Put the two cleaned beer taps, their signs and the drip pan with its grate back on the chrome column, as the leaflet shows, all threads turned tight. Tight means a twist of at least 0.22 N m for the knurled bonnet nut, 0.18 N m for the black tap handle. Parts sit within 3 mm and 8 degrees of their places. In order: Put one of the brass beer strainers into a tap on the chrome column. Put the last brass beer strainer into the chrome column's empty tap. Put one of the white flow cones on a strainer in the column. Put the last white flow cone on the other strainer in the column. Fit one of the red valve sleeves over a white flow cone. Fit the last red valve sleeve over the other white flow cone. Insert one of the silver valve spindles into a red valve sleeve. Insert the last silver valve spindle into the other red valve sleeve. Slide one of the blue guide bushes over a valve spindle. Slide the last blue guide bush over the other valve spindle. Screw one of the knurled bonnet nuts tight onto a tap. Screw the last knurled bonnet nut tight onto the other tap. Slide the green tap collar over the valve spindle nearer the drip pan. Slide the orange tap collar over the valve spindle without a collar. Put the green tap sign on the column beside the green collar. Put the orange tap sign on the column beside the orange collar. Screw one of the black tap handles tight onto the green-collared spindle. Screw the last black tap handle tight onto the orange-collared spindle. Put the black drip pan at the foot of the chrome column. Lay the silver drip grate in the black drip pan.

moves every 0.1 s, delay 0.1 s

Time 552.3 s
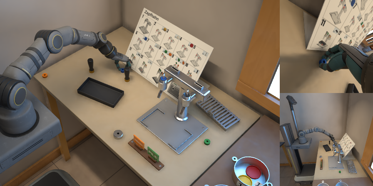C547 R478792565500600500600500496015t513524604i520551605m506553605e412705509

R502469498
R504450496
R507441491
R511436485i499497500
R516437479t500506499
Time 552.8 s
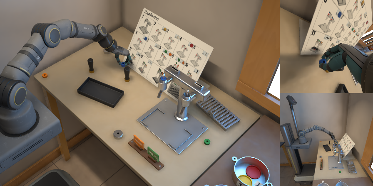C547 R480776563500600500600500496015t513524605i520551605m506553605e411690506

R521441473
R526446467501500500500
R529451462
R532455459
R534460456
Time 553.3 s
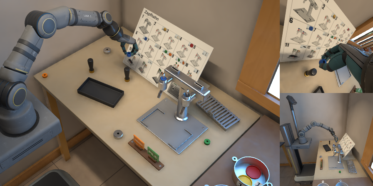C547 R489752550501600501600500497015t513525605i520551606m506553605e413673495

R536464454
R537466453
R537467452
R537467452
R537468452
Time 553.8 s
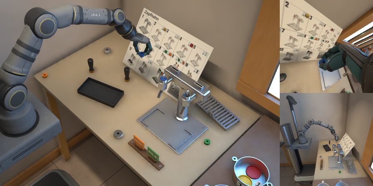C547 R504737531500600501600500497015t513525605i520551606m506553605e418666483

R538469451
R538470451501500500500
R538473450
R537475448500500500500
R536479446
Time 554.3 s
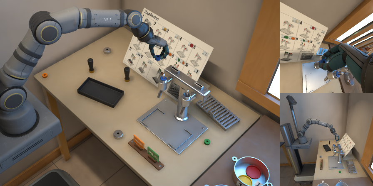C547 R520724509500600502600500497015t513525605i520551606m506553605e424664473

R536483445
R534487443
R533490441
R531494440499500500500
R529498441
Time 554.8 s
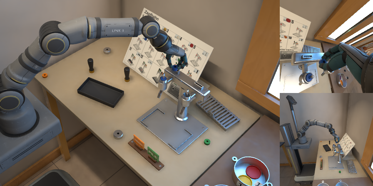C547 R535718485500600501600500497015t513525605i520551606m506553605e433669463

R523505451
R516511464
R508510481
R504506492
hold
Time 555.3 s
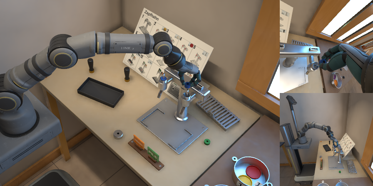C547 R542720468500600501600500497015t513525605i520551606m506553605e438673457

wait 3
R500500501
R500501501
R500503501
R500504500
R500505500
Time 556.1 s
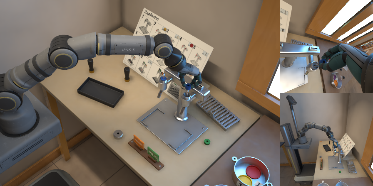C547 R543721468500600501600500497015t513525605i520551606m506553605e438674457

R500504500
R500504500
R500504500
R500505500
R500505500
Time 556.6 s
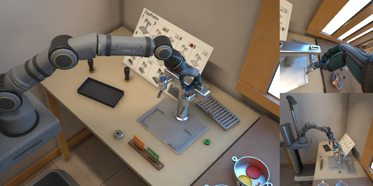C547 R543723468500600501600500497015t513525605i520551606m506553605e438674457

hold
hold
hold
R500505500
R500510500
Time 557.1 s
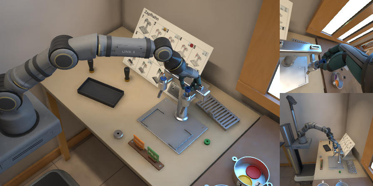C547 R543724468500600501600500497015t513525605i520551606m506553605e438674457

R500514500
R500515501
R500512501
R501509501
R501505501
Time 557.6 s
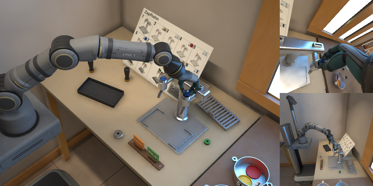C547 R543730468500600501600500497015t513525605i520551606m506553605e439674457

R500503502
R499501502
R497501501
R497501499
R498501498
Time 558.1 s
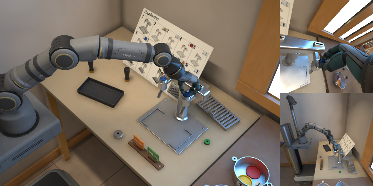C547 R542731468500600501600500497015t513525605i520550606m506553605e438674457

R501501497
R503500498
R504499499
R503500501
R502500502
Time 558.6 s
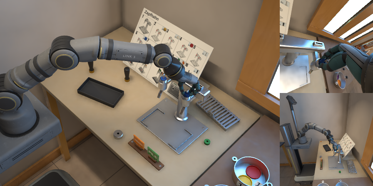C547 R543731468500600501600500497015t513524605i520550606m505553605e439675457

R500500501
R499499501
R499499500
hold
hold
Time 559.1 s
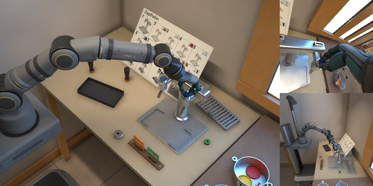C547 R543731468500600501600500497015t513524605i520550606m505553605e439674457

Rt501505498i500498499
Rt500502500i500499500m500499500
Rt500499500i500501500m500501500
Rt500498500
Rt500498500i500502500m500502500
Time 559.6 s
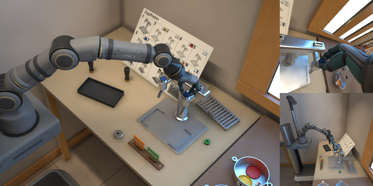C547 R543731468500600501600500497017t513523605i520551606m506554605e439674457

Rt500497500i500503500m500503500
Rt500495500i500507500m500506500
Rt500497500i500508500m500504500
Ri500506500
hold
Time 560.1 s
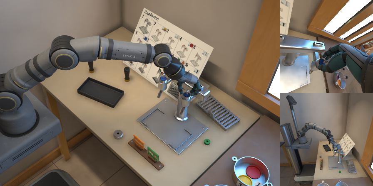C547 R543731468500600501600500497028t513519605i520559606m506559605e439674457

Rt500501500
hold
R500498500i500499500
R500487500
R500477500
R500477500
hold
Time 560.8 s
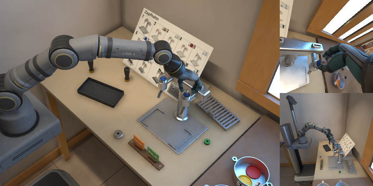C547 R543725468500600501600500497027t513520605i520559606m506559605e438674457

hold
hold
hold
R496490492t500496500i500504500m500505500
R491482482500499501500t500490500i500510500m500510500
R482490467500498502500t500487500i500513500m500513500e484478479
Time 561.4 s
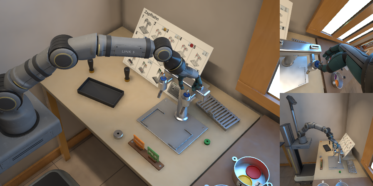C547 R542722466500600501600500497034t513517605i520562606m506563605e437672456

R474509459500496503500
R466530463500496503500
R462542476500496503500
R458549491500497502500
R456551501500496501500
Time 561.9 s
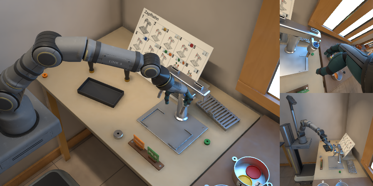C547 R528733453496600501600504502053t513507605i520572606m506572605e428662448

R452550507501496500500
R449548510501495499500
R447546512501496499500
R446544513500496499500
R445542514500497499500
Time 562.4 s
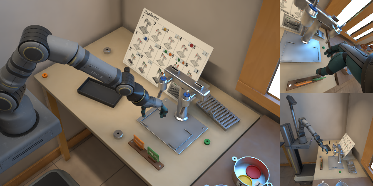C547 R506753457498600501600502508053t513506605i520572606m506572605e421656447

R445542515500497499500
R446543515
R448545515499498500500
R454549513
R461552510499499500500
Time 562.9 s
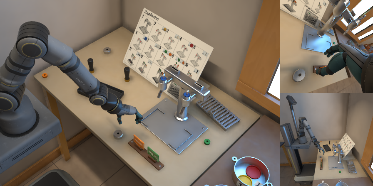C547 R483772464500600501599500512053t513506605i520572606m506572605e421657451

R474549507
R487541503
R496526501
hold
hold
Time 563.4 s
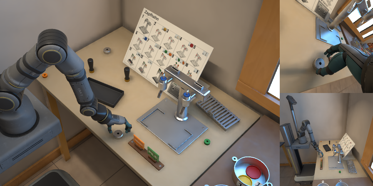C547 R477788465500600500599500512053t513506605i520572606m506572605e432666453

hold
R500506501
R501511501
R500515500
R501513500
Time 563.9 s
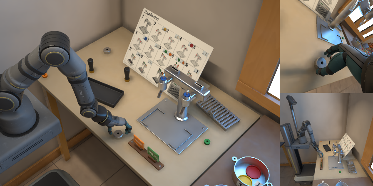C547 R477791465500600500599500512053t513506605i520572606m506572605e434668453

R500509500
hold
hold
Rt500502500m500497500
Rt500504500i500498500m500495500
hold
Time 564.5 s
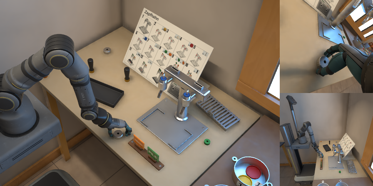C547 R477793465500600500599500512051t513508605i520572606m506570605e436670453

Rt500503500m500495500
Rt500504500i500497500m500495500
Rm500495500
Rt499503500i500497500m500495500
Rt499504500i500496500m500495500
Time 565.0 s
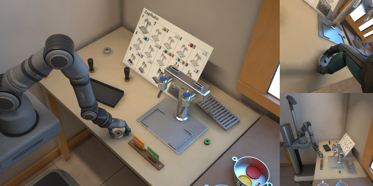C547 R477793465500600500599500512041t513512605i520568606m506562605e436670453

Rt500504500i500495500m500495500
Rt500499500i500494500m500500499
Ri500493499m500500499
Ri500493499
Ri500493499
Rt500504499i500499500
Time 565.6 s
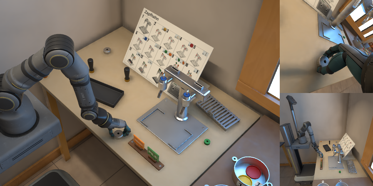C547 R477793465500600500599500512038t513511605i520560605m506562605e436670453

Rt500507499m500499500
hold
Ri499497500m500498500
hold
Rt501505500i499496499m500497500
hold
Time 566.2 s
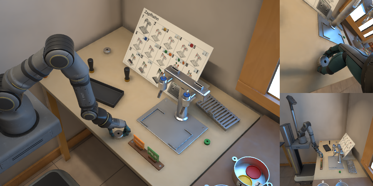C547 R477793465500600500599500512036t512513604i520560606m506561605e436670453

R501497501500499500500
R502485504499498500500
R504470510498495501500
R508456522497490503500
R512449533496484505500
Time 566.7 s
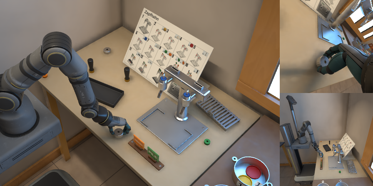C547 R478787467499600499599501515036t513512605i520560605m506561605e430664454

R514446540495479506500t500507499m500498499
R515445541495477505500
R514444537496476504500t500508499i500496499m500497499
R513443531497476504500
R511443522498476503500
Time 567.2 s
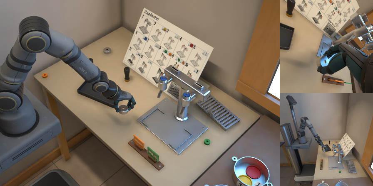C547 R483764483494599491589510545035t513513605i520560605m506561605e417654454

R509443516499476503500
R506445509500476502500
R503447504501476502500
R500450498502476501500
R498450494503476500500
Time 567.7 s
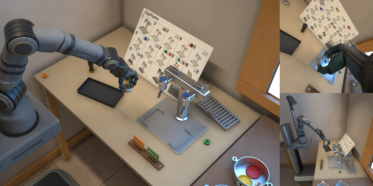C547 R486741488494599487567513573035t513513605i520560605m506561605e411651445

R496451489503476500500
R495450485504476500500
R494450481504476500500
R493449479505476500500
R492448476506477500500
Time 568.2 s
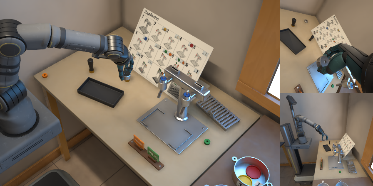C547 R484719483499600491537509593035t512513605i520560605m506561605e404649443

R491449475506477501500
R491453476506479501500
R493460479505482502500
R496474486503489501500
Rt502507499
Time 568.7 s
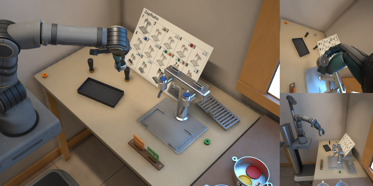C547 R480699474501600499506501600035t512513605i520560605m506561605e404649441

hold
R500500500500500501500
hold
hold
B501500500
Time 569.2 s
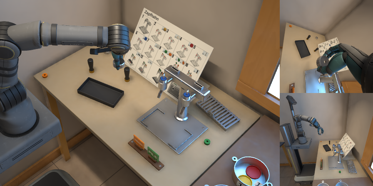C547 R480697472500600500504500600035t514513604i520560605m506561605e404649440

B508497500
B520491500
B534485500
Rt499507499 B546480500
B554477500
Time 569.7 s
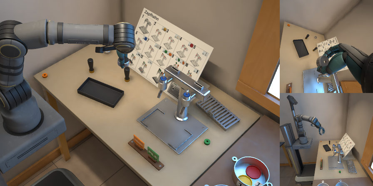C547 R489697476500600500504500600035t514513604i520560605m506561605e416649445

B558476500
R501500500 B556476500
B549479500
B538483500
B525489500
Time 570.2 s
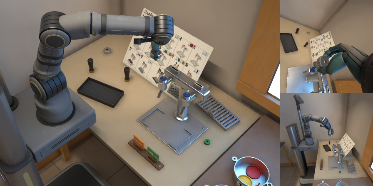C547 R517698486499600500504500600035t513513604i520560605m506561605e442649455

hold
hold
hold
hold
hold
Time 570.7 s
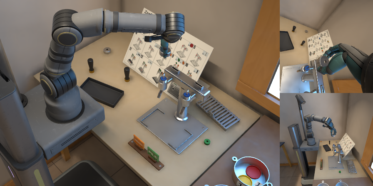C547 R520697488500600500504500600035t513513604i520560605m506561605e445649456

hold
hold
R497512500500495500500
R494526500501490499500
R495542501501484499500
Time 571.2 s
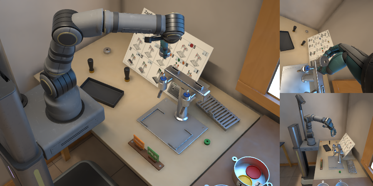C547 R520701488500600500499500600035t513513604i520560605m506561605e446650455

R498549502501481499500
R504547505500479500500
R509541506499480501500t501507500m500496499
R509534506499485501500
R506530503
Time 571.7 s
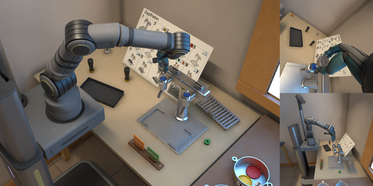C547 R521720489500600500471499596035t513513605i520559605m506561605e457656449

R502520502
hold
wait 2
R500499500
hold
R499501500
